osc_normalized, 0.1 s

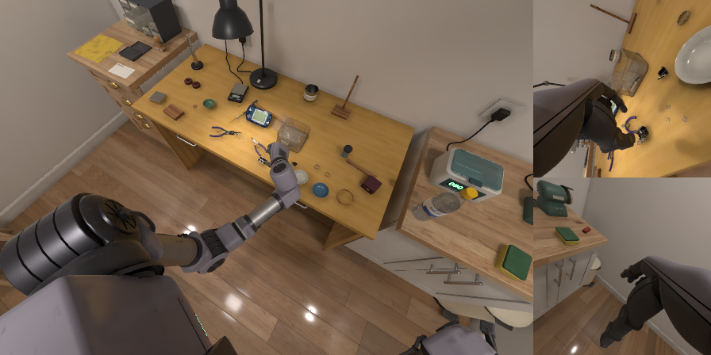R 469 -383 960, 14 -3 -99, 55 -83 10, 96, tips 15 -12 123, 26 105 124, 5 106 125, -16 106 122, -40 102 103. L 492 377 816, -13 58 -81, -91 -40 -14, 24, tips 15 -19 124, 23 -73 125, 5 -44 74, -11 -40 66, -27 -38 60. Base. Camera 198 48 1547, 27 34 -90, 78 -63 0

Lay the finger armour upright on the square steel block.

[0.000, 0.000, 0.000, 0.000, 0.000, 0.000, -1.00, 0.000, 0.000, 0.000, 0.000, 0.000, 0.000, 0.000, 0.000, 0.000, 0.000, 0.000, 0.000, 0.000, 0.000, 0.000, 0.000, 0.000, 0.000, 0.000, 0.000, 0.000, 0.50, 0.000, 0.000, 0.000, 0.000, 0.000, 0.000, 0.000, 0.000, 0.000, 0.000, 0.000, 0.000, 0.000, 0.000, 0.000, 0.000, 0.000, 0.000]
